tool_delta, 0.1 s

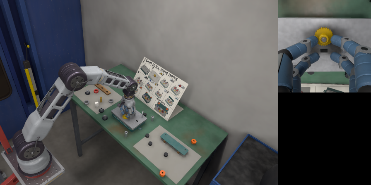R 14 1082 1041, 0 100 1, -74 -1 67, 22, tips 18 -19 147, 18 19 147, -18 19 147, -18 -19 147. Base. Camera 1156, 6 65 76, 100 -9 0

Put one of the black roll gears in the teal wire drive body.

R504514479500500506513t500493500i500507500m500507500r500493500 B500500500
